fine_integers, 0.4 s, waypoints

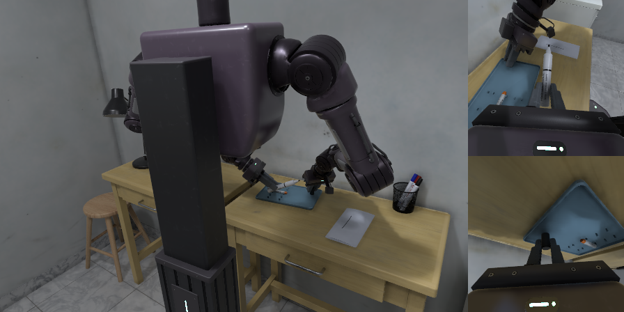R 546 -75 38, 42 39 -82, -68 73 0, 17. L 396 21 102, 15 -79 -60, -98 -19 0, 17. Base. Camera -581 -426 656, 79 50 -37, 51 -86 -7
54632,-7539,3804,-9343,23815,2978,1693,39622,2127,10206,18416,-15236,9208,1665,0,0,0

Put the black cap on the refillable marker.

45666,-10562,14141,-5325,24546,6755,0,39614,2122,10214,18416,-15237,9211,0,9,9,1
